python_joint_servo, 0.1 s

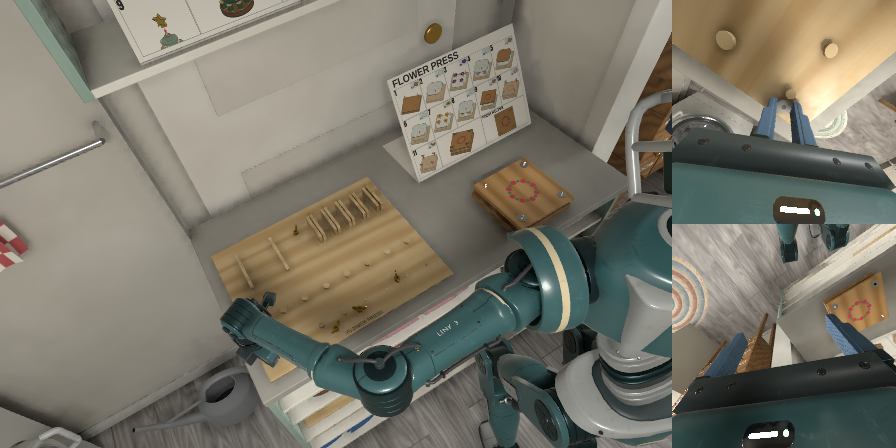R joints 156 51 -111 117 -41 102 -117, 286 -206 321, 0 0 -100, 0 100 0, 110. L joints 83 117 -96 70 -82 79 -91, 113 748 21, 1 0 -100, -67 -74 -1, 20. Torso joints 341. Base. Camera -301 538 980, 62 0 -79, -15 -98 -12
right.servo_j([2.717, 0.891, -1.939, 2.035, -0.711, 1.774, -2.042])
right.gripper.move(0.110)
left.servo_j([1.445, 2.041, -1.671, 1.213, -1.430, 1.384, -1.586])
left.gripper.move(0.020)
torso.move(0.341)
base.move(0.000, 0.000, 0.000)

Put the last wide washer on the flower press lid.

right.servo_j([2.717, 0.890, -1.939, 2.034, -0.711, 1.774, -2.042])
left.servo_j([1.444, 2.040, -1.674, 1.212, -1.430, 1.384, -1.586])
left.gripper.move(0.016)
